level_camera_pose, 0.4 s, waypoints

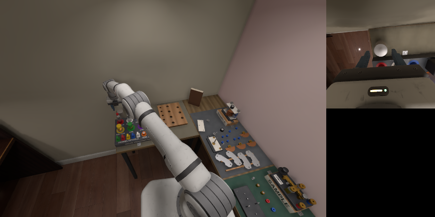R -333 717 678, -2 100 8, 97 0 23, 64. Base. Camera 1528, 0 73 69, 100 0 0
R417679420498600508597500523064 B500500500

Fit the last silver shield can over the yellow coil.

R417685419498600509597500523064
